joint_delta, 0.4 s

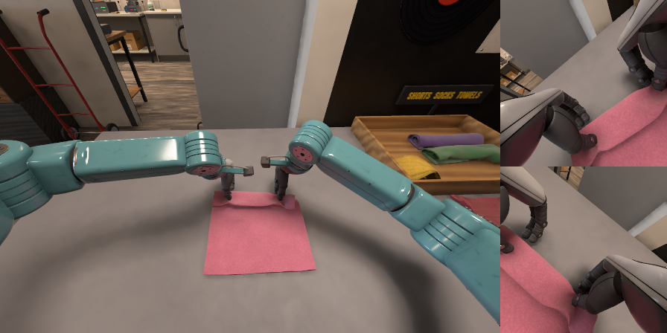R joints 70 23 -59 95 46 -92 58, 549 -86 839, -28 9 -95, 96 1 -29, 0, tips 15 35 125, 21 49 125, 4 50 126. L joints 94 27 -94 101 53 -73 84, 552 60 847, -12 -9 -99, -99 -2 13, 26, tips 15 -26 124, 21 -68 125, 4 -67 125. Torso joints 225. Base. Head 0 43. Camera 186 0 1284, 73 0 -68, 0 -100 0

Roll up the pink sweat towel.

R500500500500499501500500t504535484i498480490m501487493 L490501494505476506512501t500500500i500500500
